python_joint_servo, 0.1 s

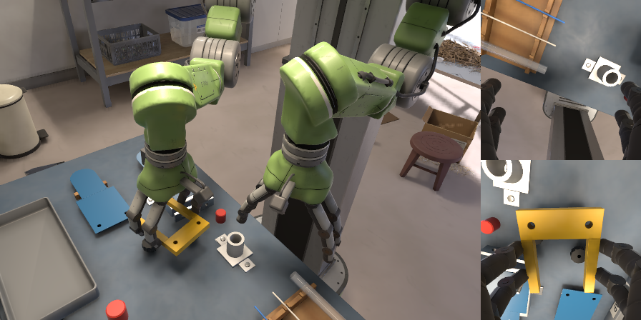R joints -32 1 44 66 115 150 144, 457 17 898, -1 -7 -100, 100 7 -2, 77, tips 19 -46 147, 18 47 147, -18 47 147, -18 -46 147. L joints 0 -54 85 81 120 147 -136, 360 199 943, 0 0 -100, 23 -97 0, 126, tips 18 74 147, 18 -74 147, -18 -74 147, -18 74 147. Torso joints 750. Base. Camera 705 375 1377, -60 -50 -62, -67 74 5
right.servo_j([-0.551, 0.012, 0.770, 1.155, 1.999, 2.619, 2.515])
right.gripper.move(0.077)
right.move_thumb(0.019, -0.046, 0.147)
right.move_index(0.018, 0.047, 0.147)
right.move_middle(-0.018, 0.047, 0.147)
right.move_ring(-0.018, -0.046, 0.147)
left.servo_j([0.001, -0.941, 1.488, 1.414, 2.102, 2.569, -2.380])
left.gripper.move(0.126)
left.move_thumb(0.018, 0.074, 0.147)
left.move_index(0.018, -0.074, 0.147)
left.move_middle(-0.018, -0.074, 0.147)
left.move_ring(-0.018, 0.074, 0.147)
torso.move(0.750)
base.move(0.000, 0.000, 0.000)

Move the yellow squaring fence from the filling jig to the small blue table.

right.servo_j([-0.583, 0.211, 0.642, 1.031, 2.123, 2.465, 2.597])
right.gripper.move(0.062)
right.move_thumb(0.018, -0.035, 0.146)
right.move_index(0.018, 0.032, 0.146)
right.move_middle(-0.018, 0.030, 0.145)
right.move_ring(-0.018, -0.030, 0.146)
left.servo_j([0.003, -0.939, 1.485, 1.414, 2.105, 2.567, -2.379])
